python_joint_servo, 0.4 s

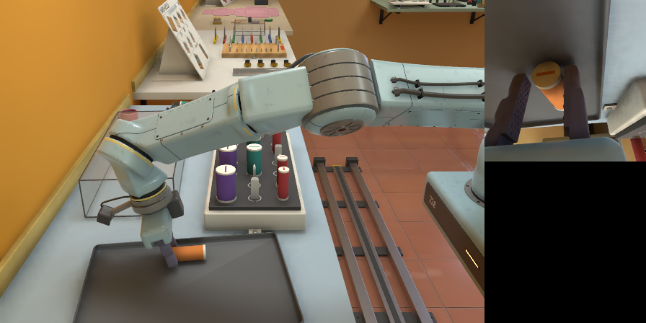R joints -27 77 -50 58 19 95 127, 680 77 26, -26 -4 -97, 13 -99 0, 34. Torso joints 523. Base. Camera 547 761 514, 1 -90 -43, -100 -1 0
arm.servo_j([-0.464, 1.339, -0.874, 1.014, 0.339, 1.659, 2.213])
arm.gripper.move(0.034)
torso.move(0.523)
base.move(0.000, 0.000, 0.000)

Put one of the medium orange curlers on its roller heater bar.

arm.servo_j([-0.465, 1.341, -0.873, 1.015, 0.344, 1.654, 2.217])
arm.gripper.move(0.019)
